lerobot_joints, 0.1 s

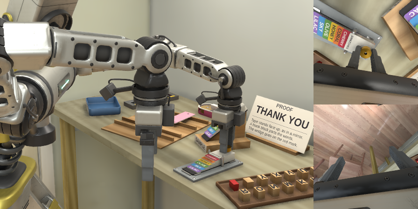R joints -10 129 21 116 -52 80 -147, 351 -306 205, 0 0 -100, 0 100 0, 110. L joints 95 25 -99 71 -83 84 -168, 542 141 48, 0 0 -100, 55 83 0, 25. Torso joints 311. Base. Camera 411 -1167 608, -5 95 -32, 100 6 1
{"right_j1.pos": -10.3, "right_j2.pos": 129.4, "right_j3.pos": 20.7, "right_j4.pos": 115.5, "right_j5.pos": -51.8, "right_j6.pos": 79.8, "right_j7.pos": -147.3, "right_grip.pos": 100, "left_j1.pos": 94.5, "left_j2.pos": 25.3, "left_j3.pos": -99.4, "left_j4.pos": 71.3, "left_j5.pos": -83.5, "left_j6.pos": 84.3, "left_j7.pos": -168.1, "left_grip.pos": 23, "t1.pos": 310.6, "forward.pos": 0.0, "left.pos": 0.0, "turn_left.pos": 0.0}

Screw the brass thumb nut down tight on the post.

{"right_j1.pos": -10.3, "right_j2.pos": 129.4, "right_j3.pos": 20.7, "right_j4.pos": 115.5, "right_j5.pos": -51.8, "right_j6.pos": 79.8, "right_j7.pos": -147.3, "right_grip.pos": 100, "left_j1.pos": 94.5, "left_j2.pos": 25.3, "left_j3.pos": -99.4, "left_j4.pos": 71.3, "left_j5.pos": -83.5, "left_j6.pos": 84.3, "left_j7.pos": -168.1, "left_grip.pos": 37, "t1.pos": 310.6, "forward.pos": 0.0, "left.pos": 0.0, "turn_left.pos": 0.0}
